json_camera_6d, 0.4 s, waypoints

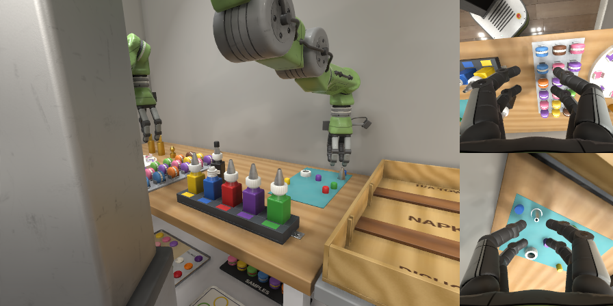R 366 24 804, 4 97 25, -23 25 -94, 31, tips 18 -23 146, 18 24 147, -18 24 146, -18 -24 146. L -268 -55 753, 4 97 25, -70 -15 70, 52, tips 19 34 146, 18 -34 146, -18 -34 146, -18 34 146. Base. Camera 1170, -4 -97 -25
{"right": {"position": [0.366, 0.024, 0.804], "rotation": [0.973, 0.021, -0.230, -0.228, 0.253, -0.940], "gripper": 0.031, "thumb": [0.018, -0.023, 0.146], "index": [0.018, 0.024, 0.147], "middle": [-0.018, 0.024, 0.146], "ring": [-0.018, -0.024, 0.146]}, "left": {"position": [-0.268, -0.055, 0.753], "rotation": [-0.716, 0.206, -0.667, -0.697, -0.149, 0.702], "gripper": 0.052, "thumb": [0.019, 0.034, 0.146], "index": [0.018, -0.034, 0.146], "middle": [-0.018, -0.034, 0.146], "ring": [-0.018, 0.034, 0.146]}, "base": [0.000, 0.000, 0.000]}

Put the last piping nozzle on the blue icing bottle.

{"right": {"position": [0.366, 0.032, 0.805], "rotation": [0.972, 0.024, -0.233, -0.231, 0.251, -0.940], "gripper": 0.022, "thumb": [0.018, -0.019, 0.146], "index": [0.018, 0.019, 0.147], "middle": [-0.018, 0.020, 0.146], "ring": [-0.018, -0.019, 0.146]}, "left": {"position": [-0.268, -0.055, 0.754], "rotation": [-0.712, 0.209, -0.670, -0.701, -0.148, 0.698], "gripper": 0.053, "thumb": [0.019, 0.035, 0.146], "index": [0.018, -0.034, 0.147], "middle": [-0.018, -0.035, 0.147], "ring": [-0.018, 0.035, 0.146]}, "base": [0.000, 0.000, 0.000]}
